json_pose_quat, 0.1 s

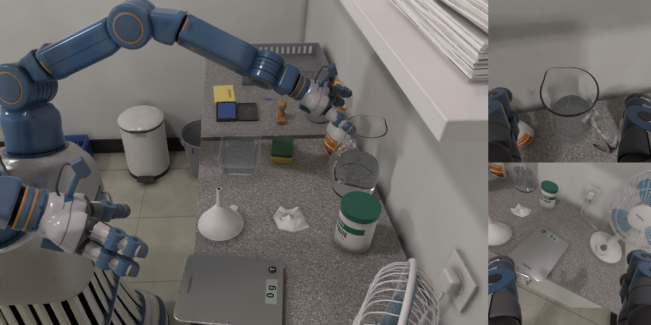R 364 -335 313, 83 14 -53, 32 -91 27, 115, tips 0 -72 116, 15 70 117, -15 70 117. L 807 82 251, 88 -11 -46, -12 -99 0, 115, tips 0 72 116, 15 -71 117, -15 -71 117. Camera 523 -755 782, 4 77 -63, 100 -5 0
{"right": {"position": [0.364, -0.335, 0.313], "rotation": [0.040, 0.850, 0.212, 0.481], "gripper": 0.115, "thumb": [0.000, -0.072, 0.116], "index": [0.015, 0.070, 0.117], "middle": [-0.015, 0.070, 0.117]}, "left": {"position": [0.807, 0.082, 0.251], "rotation": [0.031, 0.854, -0.052, 0.517], "gripper": 0.115, "thumb": [0.000, 0.072, 0.116], "index": [0.015, -0.071, 0.117], "middle": [-0.015, -0.071, 0.117]}}

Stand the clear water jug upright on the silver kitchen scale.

{"left": {"position": [0.810, 0.082, 0.248]}}
